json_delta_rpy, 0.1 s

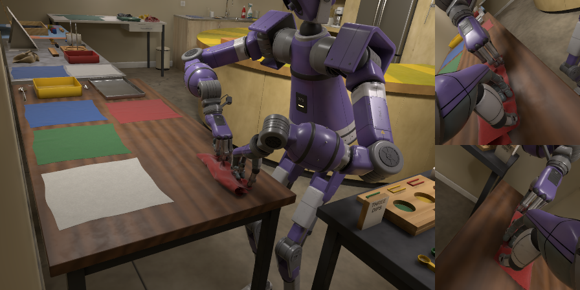R 358 -42 895, 4 -1 -100, 15 99 0, 24, tips 16 31 123, 24 73 125, 6 67 124, -10 41 64. L 386 124 895, 3 0 -100, 7 100 0, 32, tips 15 -23 124, 23 -71 125, 6 -70 125, -10 -40 66. Base. Camera 1011 788 1409, -55 -72 -41, -81 58 8

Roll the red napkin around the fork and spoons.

{"right": {"position": {"x": -0.2, "y": -0.6, "z": -0.5}, "grip": 0.26, "thumb": {"thumb_x": 0.6, "thumb_y": -1.8, "thumb_z": 1.0}, "index": {"index_x": 0.1, "index_y": 0.9, "index_z": 0.4}, "middle": {"middle_x": 0.0, "middle_y": 1.9, "middle_z": 1.2}, "ring": {"ring_x": 0.0, "ring_y": 0.6, "ring_z": -1.8}}, "left": {"position": {"x": 0.3, "y": 2.1, "z": -0.2}, "grip": 0.34}}
